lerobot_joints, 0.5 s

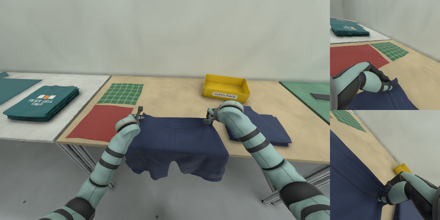R joints 43 31 -24 97 50 -94 62, 592 -176 79, 11 1 -99, 99 6 11, 0, tips 13 32 105, 19 42 105, 3 39 105. L joints 28 12 -13 106 15 -91 137, 590 170 84, 67 -47 -57, -44 -87 20, 0, tips 14 -34 105, 18 -43 106, 3 -40 105. Torso joints 265. Base. Head 5 36. Camera 134 7 550, 75 7 -66, 8 -100 -1
{"right_j1.pos": 43.2, "right_j2.pos": 30.6, "right_j3.pos": -23.5, "right_j4.pos": 96.9, "right_j5.pos": 50.1, "right_j6.pos": -94.5, "right_j7.pos": 61.9, "right_grip.pos": 0, "right_thumb_x.pos": 12.8, "right_thumb_y.pos": 32.0, "right_thumb_z.pos": 105.3, "right_index_x.pos": 18.7, "right_index_y.pos": 41.8, "right_index_z.pos": 105.4, "right_middle_x.pos": 2.8, "right_middle_y.pos": 39.4, "right_middle_z.pos": 104.8, "left_j1.pos": 27.6, "left_j2.pos": 11.6, "left_j3.pos": -13.3, "left_j4.pos": 106.0, "left_j5.pos": 15.1, "left_j6.pos": -90.8, "left_j7.pos": 136.5, "left_grip.pos": 0, "left_thumb_x.pos": 13.7, "left_thumb_y.pos": -34.0, "left_thumb_z.pos": 105.5, "left_index_x.pos": 18.2, "left_index_y.pos": -43.2, "left_index_z.pos": 105.8, "left_middle_x.pos": 3.0, "left_middle_y.pos": -39.7, "left_middle_z.pos": 105.5, "t1.pos": 265.4, "forward.pos": 0.0, "left.pos": 0.0, "turn_left.pos": 0.0, "pan.pos": 4.7, "tilt.pos": 35.6}

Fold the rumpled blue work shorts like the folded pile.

{"right_j1.pos": 50.2, "right_j2.pos": 27.2, "right_j3.pos": -25.7, "right_j4.pos": 78.8, "right_j5.pos": 46.1, "right_j6.pos": -83.5, "right_j7.pos": 55.7, "right_grip.pos": 0, "right_thumb_x.pos": 17.6, "right_thumb_y.pos": 67.6, "right_thumb_z.pos": 85.6, "right_index_x.pos": 13.8, "right_index_y.pos": 17.2, "right_index_z.pos": 91.5, "right_middle_x.pos": 4.6, "right_middle_y.pos": 30.0, "right_middle_z.pos": 98.9, "left_j1.pos": 38.9, "left_j2.pos": 9.8, "left_j3.pos": -14.6, "left_j4.pos": 86.7, "left_j5.pos": 11.9, "left_j6.pos": -93.3, "left_j7.pos": 146.3, "left_grip.pos": 0, "left_thumb_x.pos": 17.9, "left_thumb_y.pos": -70.1, "left_thumb_z.pos": 84.9, "left_index_x.pos": 14.9, "left_index_y.pos": -18.9, "left_index_z.pos": 92.7, "left_middle_x.pos": 4.7, "left_middle_y.pos": -28.6, "left_middle_z.pos": 98.4, "t1.pos": 265.7, "forward.pos": 0.0, "left.pos": 0.0, "turn_left.pos": 0.0, "pan.pos": 4.6, "tilt.pos": 35.6}
